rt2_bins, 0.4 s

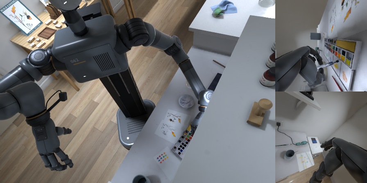R 494 -106 1258, 0 0 -100, 100 0 0, 96, tips 17 -13 122, 29 106 123, 6 107 125, -18 107 121. L 435 427 800, 74 13 -66, -30 94 -15, 1, tips 18 -33 108, 25 -57 109, 6 -44 69, -13 -41 62. Base. Camera 710 230 1796, -56 -9 -82, 17 96 -22

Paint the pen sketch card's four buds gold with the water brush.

0 128 128 128 128 128 128 0 128 128 128 128 128 128 128 128 128 128 128 128 131 128 128 128 128 128 254 128 128 128 128 128 128 128 128 128 128 128 128 128 128 128
